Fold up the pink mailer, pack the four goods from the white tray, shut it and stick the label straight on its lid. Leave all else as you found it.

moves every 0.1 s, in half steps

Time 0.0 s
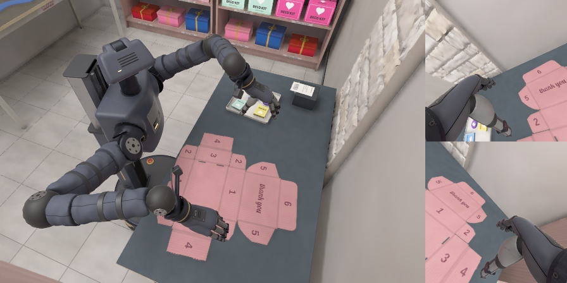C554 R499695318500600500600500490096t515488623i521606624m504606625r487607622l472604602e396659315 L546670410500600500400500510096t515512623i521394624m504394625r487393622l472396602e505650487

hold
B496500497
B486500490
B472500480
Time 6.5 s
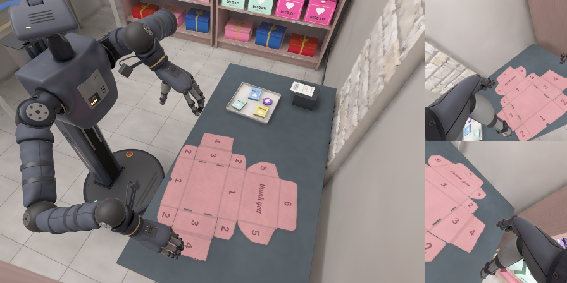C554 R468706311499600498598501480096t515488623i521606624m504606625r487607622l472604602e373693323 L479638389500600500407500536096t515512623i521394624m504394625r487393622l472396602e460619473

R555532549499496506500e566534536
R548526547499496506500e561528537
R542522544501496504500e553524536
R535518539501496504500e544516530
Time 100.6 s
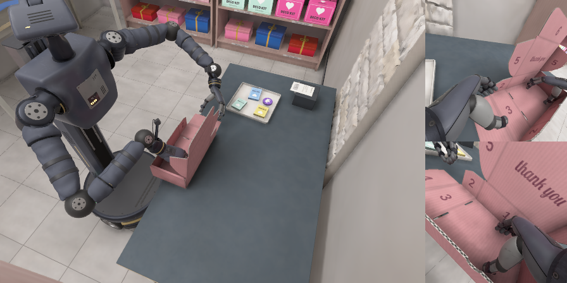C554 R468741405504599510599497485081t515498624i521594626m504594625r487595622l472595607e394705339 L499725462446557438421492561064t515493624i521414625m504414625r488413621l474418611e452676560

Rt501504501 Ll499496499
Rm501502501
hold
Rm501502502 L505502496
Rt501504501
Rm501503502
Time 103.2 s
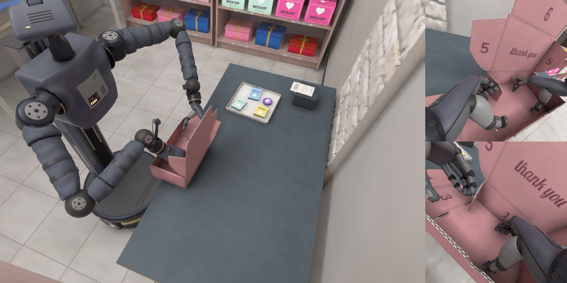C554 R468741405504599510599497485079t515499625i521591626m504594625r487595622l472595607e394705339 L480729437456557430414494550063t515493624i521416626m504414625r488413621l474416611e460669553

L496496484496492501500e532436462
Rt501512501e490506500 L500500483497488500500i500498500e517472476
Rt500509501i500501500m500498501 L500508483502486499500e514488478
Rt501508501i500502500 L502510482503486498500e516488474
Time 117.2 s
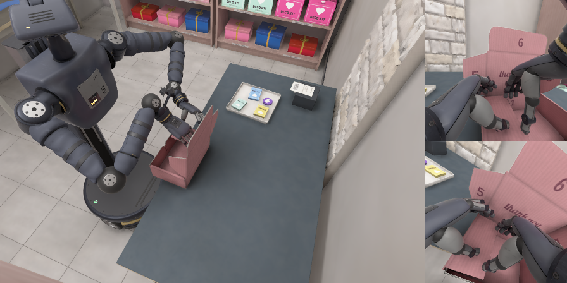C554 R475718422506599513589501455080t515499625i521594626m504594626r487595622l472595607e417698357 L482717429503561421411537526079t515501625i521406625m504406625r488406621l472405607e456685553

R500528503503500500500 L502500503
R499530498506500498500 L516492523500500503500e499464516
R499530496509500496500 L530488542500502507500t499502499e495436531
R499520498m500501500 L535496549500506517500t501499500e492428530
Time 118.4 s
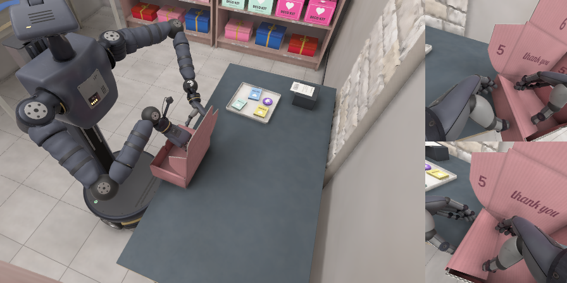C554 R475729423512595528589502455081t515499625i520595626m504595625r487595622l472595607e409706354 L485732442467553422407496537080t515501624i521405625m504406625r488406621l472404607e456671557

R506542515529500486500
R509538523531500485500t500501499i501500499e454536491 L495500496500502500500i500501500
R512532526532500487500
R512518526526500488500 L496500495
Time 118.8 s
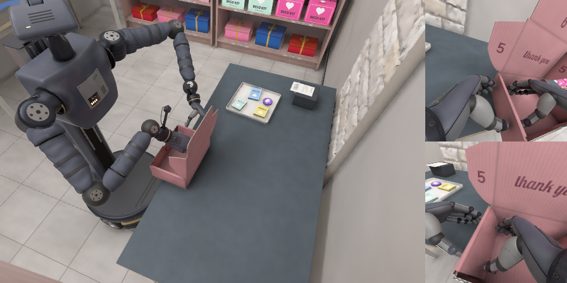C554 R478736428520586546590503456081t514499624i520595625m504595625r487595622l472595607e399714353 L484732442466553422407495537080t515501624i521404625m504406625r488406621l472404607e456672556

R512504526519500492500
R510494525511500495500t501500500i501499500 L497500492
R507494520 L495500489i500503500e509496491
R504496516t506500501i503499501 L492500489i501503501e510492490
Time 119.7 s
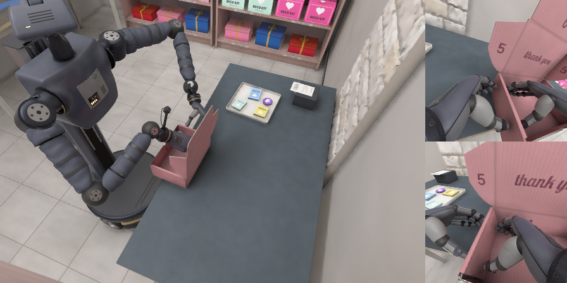C554 R479736431524581553589503455080t515499625i521594626m504595625r487595622l472595607e398717354 L485732442467553422407495536080t514502625i521407626m504406625r488406621l472404607e456671556

R501500502 L498500497i501499500
hold
R502498506 L495498494
R507490517500498500500 L489498485499502498500
R509486526 L483498480
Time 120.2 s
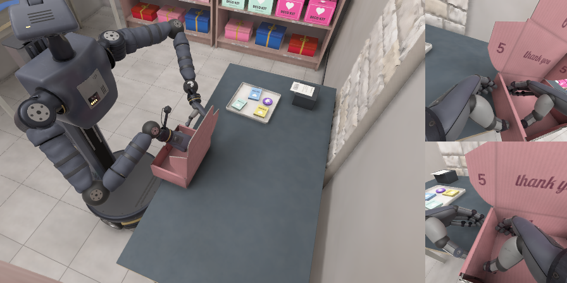C554 R480736432524582553589503455080t513499624i519594625m504595625r487595622l472595607e398717355 L485732442467553422407496536079t514500624i520406626m504406625r488406621l472404607e456671556

R506488523503498500500 L482498481t504499501i501500500
L487498485500502500500i501502500
R501496509t509500501 Lt505499501
Ri504499501 Li502503500
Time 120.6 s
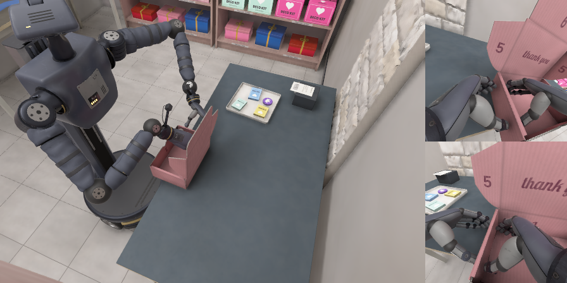C554 R480735433523581553590504456081t512499624i519595625m504595625r487595622l472595607e400717356 L484732441467553422407496537080t513501625i520404625m504406625r488406621l472404607e457671556

R505496511502498499500t510501501 L493500490t506499500
R513496511i505499501 L503500490t507499500i502504500
R523498511t511501500 L513500491i503504501
R537498510502496499500 L525500490500500500500
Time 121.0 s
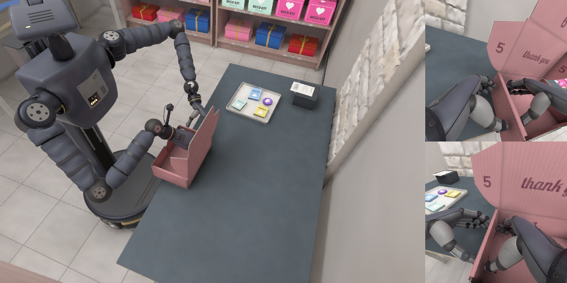C554 R483735434523581553590503456081t514499625i520594626m504595625r487595622l472595607e401716357 L487732441467553422407496537081t513501624i520404624m504406625r488406621l472404607e458671555

R545498512502494499500t511502500i505500500 L531500492500498500500t508498501i503504502
R548496515 L536500491i503505501
R548496515502496499500i506500500 L535500490497498500500
R548496515502494499500e532482517 L533500491i502506501
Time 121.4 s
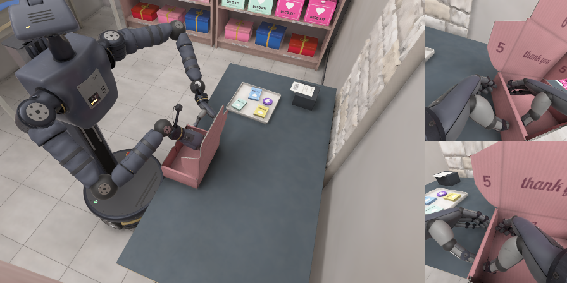C554 R492735434522581554591503458081t514498624i520594625m504595625r487595622l472595607e406714360 L496732442469553421406496534081t514501624i521405625m504406625r488406621l472404607e459672553

R545496514 L529500489500500500500t508498500
R537496513503496500500t510503500 L522500486500500500500
R525496514 L512500486e504512492
R512496513 Li502507501
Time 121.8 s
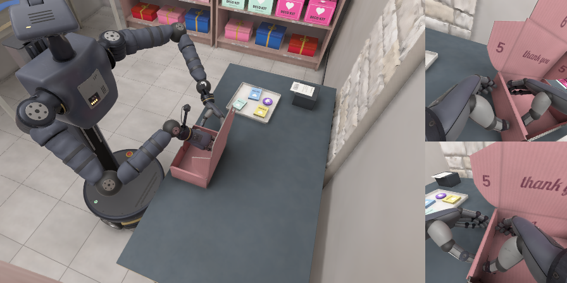C554 R499735434521581554591504459081t515498624i521594625m504595625r487595622l472595607e410711362 L503732442470553421406496533081t515501624i521404625m504406625r488406621l472404607e460674552

hold
Rt509504501i504499500
L489500485i502508501
Lt507498501
Li502508501 B501500500
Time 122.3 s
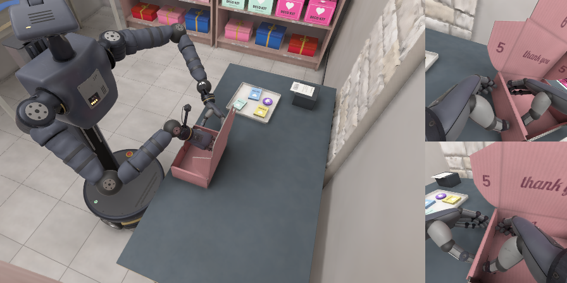C554 R500735434521581554591504459081t515498624i521594625m504595625r487595622l472595607e410711362 L504732442470553421406496533081t515501624i521405625m504406625r488406621l472404607e459674552

R502496513t509505501 Lt508497501i502508501 B502500500
Li502508501 B503500500
B504500500
Rt509506501 B505500500
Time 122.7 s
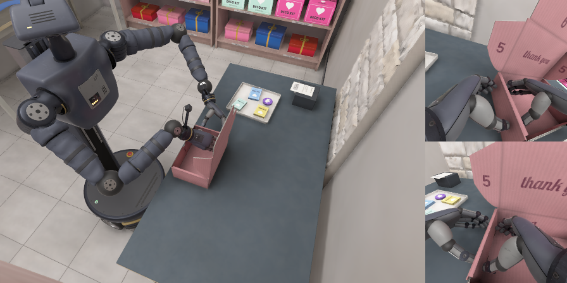C554 R501735434521581554591504459081t515498624i521594625m504595625r487595622l472595607e411711361 L505732442470553421406496533081t515501624i521405625m504406625r488406621l472404607e461674552

Li502509501 B506500500
B508500500
Rt509506501 Lt508496500 B509500500
Rt509507501 B509500501
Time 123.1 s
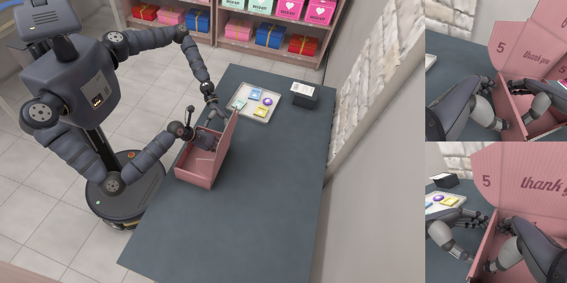C554 R504735432521581554591504459081t515498624i521594625m504595625r487595622l472595607e414711360 L508732441470553421406496533081t515502624i521405625m504406625r488406621l472404607e464674550

B509500501
Lt508496501i502510501 B509500500
B510500500
B511500500
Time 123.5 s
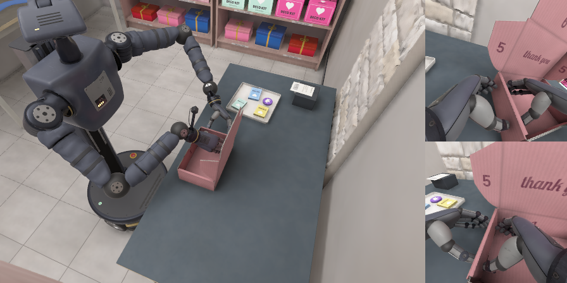C554 R508735431521581554591504459081t515499625i521595625m504595625r487595622l472595607e418711359 L512732439470553421406496533080t515501624i521406625m504406625r488406621l472404607e468674549

Rt509507500i503499501 Li501509501 B511500500
B510500500
Li501508501 B510500500
B510500500
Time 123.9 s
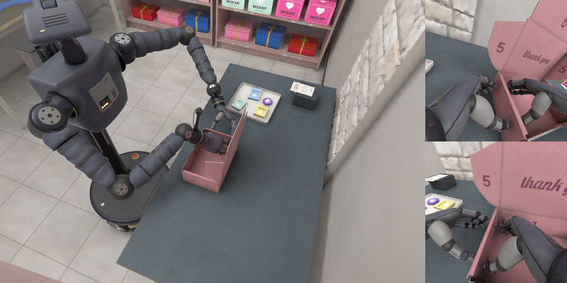C554 R512735429521581554591504459080t515500624i521595626m504595625r487595622l472595607e422711357 L516732438470553421406496533078t515500624i521407626m504406625r488406621l472404607e472674547

Rt509505501 B509500500
Ri504498500 Li501506501 B509500500
B508500500
Rt508504501i504498500 B507500500
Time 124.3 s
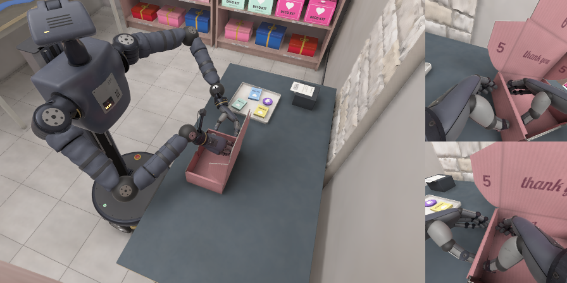C554 R515735428521581554591504459080t515500624i521595625m504595625r487595622l472595607e426711356 L519732436470553421406496533078t515500625i521408626m504406625r488406621l472404607e476674546

Li502505500 B506500500
Ri504497500 B506500500
Li502504500 B505500500
Rt509504500 Lt508498500 B503500500
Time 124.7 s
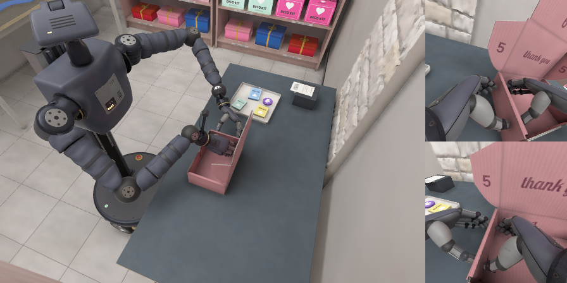C554 R518735427521581554591504459080t515500625i521594625m504595625r487595622l472595607e429711355 L522732435470553421406496533078t515500625i521408625m504406625r488406621l472404607e478674545

Ri504498501 Li501503501 B502500500
L489498488498500501500
Li501503501 B505500499
Ri504497501 B513500499
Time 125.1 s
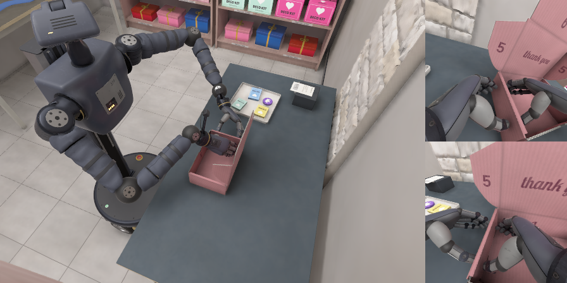C554 R519735427521581554591504459080t515500624i521595625m504595625r487595622l472595607e430711354 L522732435470553421406496533078t515500624i521407626m504406625r488406621l472404607e479674545

L494502485i501502500 B516500500
Lt509499500 B510500501
Lt509499501
Lt509499501i501501501
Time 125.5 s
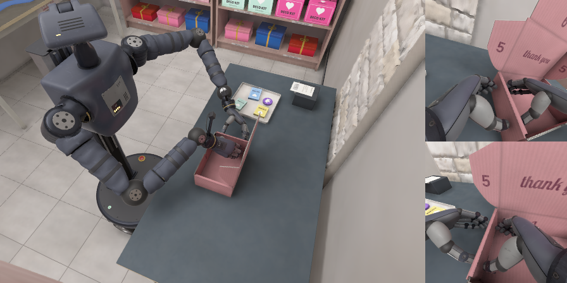C554 R524735425521581554591504459080t515500624i521595625m504595625r487595622l472595607e434711353 L528732433470553421406496533078t515500624i521407625m504406625r488406621l472404607e483674543

Lt509500501
Rt509503501
Li502501500
Lt506502500i501498500
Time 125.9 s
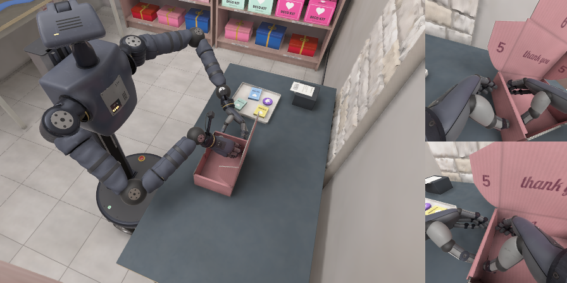C554 R524735425521581554591504460080t515500624i521594626m504595625r487595622l472595607e434711353 L527732433470553421406496533077t515499625i521407626m504406625r488406621l472404607e483674543

Lt502497500i501499500m500501500
Ri503497500 Lt501492500i500502500m500503500
Rt509502500 Lt501490500i500503500
L492500486500502500500t502492500i501504500
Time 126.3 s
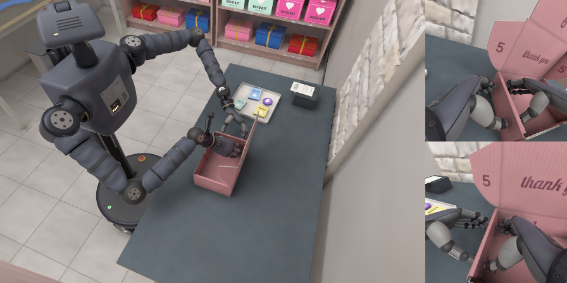C554 R524735425521581554591504459079t515501625i521595625m504595625r487595622l472595607e434711353 L527732433470553421406496533075t513497625i519406626m504408625r488406621l472404607e483674543

R501504512505498496500 L493500487t502495500m500499500
R501512509508498494500t509501500i503495501 L493500490t503498500i502503500
R504518505509498496500 L494500492t504500500
R505524504508498497500 L495500494t504501501i502503501m500499500
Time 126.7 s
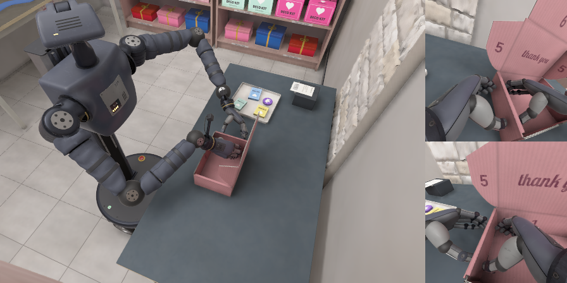C554 R524737424522578558592503460080t517499624i522593625m504595625r487595622l472595607e432713352 L527732433470553421406496533074t511496624i519405625m504407625r488406621l472404607e483674543

R505520506506500498500t506502501 L498500501t504502501i502502501
Rt505503501 L501498509500504500500m500499500
Rt503503501i501500500 L508486511510516503500t503503500e503492498
Rt502503500i500501500 L513472508519530506500e517470486
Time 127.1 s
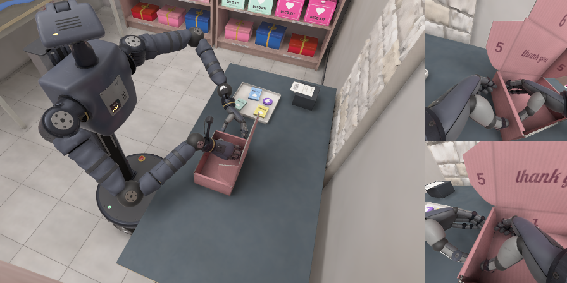C554 R525738425524577560592502460079t520499625i523591626m504595625r489595621l472595607e431714352 L527732435467554422407495535076t514497625i519405625m504407625r488406621l472405607e483674544

Rt500503500 L508460501529524499500t500503499i502501500m500499500e523438481
Rt499502500i499501500r498500501e498502501 L500452497535508487500e520408483
Rt498501500i499502500r497500501 L494454492538498480500e516402478
Ri499502500r497501501 L491464487532492479500i502500500
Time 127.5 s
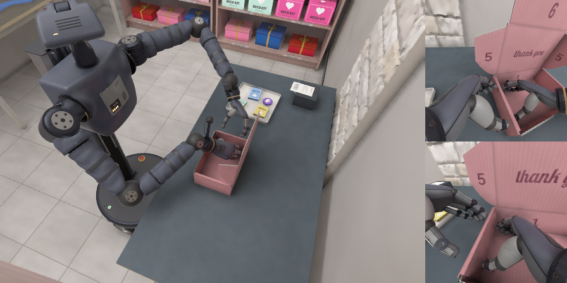C554 R525738425524576560592502460078t519501625i522593626m504595625r489595621l472595607e431714353 L527723436463574443411488543079t514500624i521406625m504406625r488406621l472404607e487657539

Rt498500500i499502500 L488474484529490479500
Rt497499500 L487484475530490476500i500499500e514464468
Rt497498500r497500500 L487494468530490476500i499500500e521496460
L492498476520492483500i499500500
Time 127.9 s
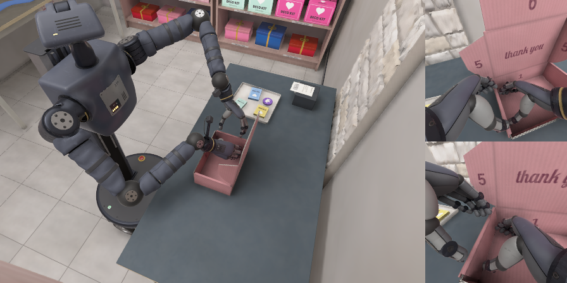C554 R525738425524577560592502460080t516500625i521595626m504595625r488595622l472595607e431714353 L525720432481590460406495534079t514500624i522406625m504406625r488406621l472404607e490647532

L499498488507496493500
hold
hold
hold
